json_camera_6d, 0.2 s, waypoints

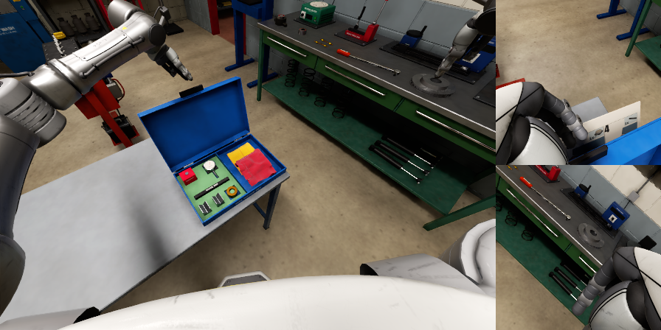R 508 -252 488, 0 59 81, 67 -60 44, 11, tips 15 31 134, 17 70 136, 7 47 80, -11 43 71. L -226 -337 701, 59 50 64, 45 45 -77, 42, tips 14 -22 134, 25 -80 135, 7 -80 136, -11 -43 71. Base. Head -8 54. Camera 1579, 0 -59 -81
{"right": {"position": [0.508, -0.252, 0.488], "rotation": [-0.741, -0.542, 0.397, 0.672, -0.597, 0.438], "gripper": 0.011, "thumb": [0.015, 0.031, 0.134], "index": [0.017, 0.070, 0.136], "middle": [0.007, 0.047, 0.080], "ring": [-0.011, 0.043, 0.071]}, "left": {"position": [-0.226, -0.337, 0.701], "rotation": [0.671, -0.740, -0.044, 0.451, 0.454, -0.769], "gripper": 0.042, "thumb": [0.014, -0.022, 0.134], "index": [0.025, -0.080, 0.135], "middle": [0.007, -0.080, 0.136], "ring": [-0.011, -0.043, 0.071]}, "base": [0.000, 0.000, 0.000], "head": [-0.136, 0.941]}

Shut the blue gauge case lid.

{"right": {"position": [0.509, -0.252, 0.488], "rotation": [-0.741, -0.542, 0.397, 0.672, -0.597, 0.438], "gripper": 0.011, "thumb": [0.016, 0.031, 0.134], "index": [0.016, 0.070, 0.135], "middle": [0.007, 0.047, 0.080], "ring": [-0.011, 0.043, 0.071]}, "left": {"position": [-0.238, -0.332, 0.722], "rotation": [0.580, -0.814, -0.031, 0.536, 0.410, -0.738], "gripper": 0.042, "thumb": [0.014, -0.022, 0.134], "index": [0.025, -0.080, 0.135], "middle": [0.007, -0.080, 0.136], "ring": [-0.011, -0.043, 0.071]}, "base": [0.000, 0.000, 0.000], "head": [-0.138, 0.939]}
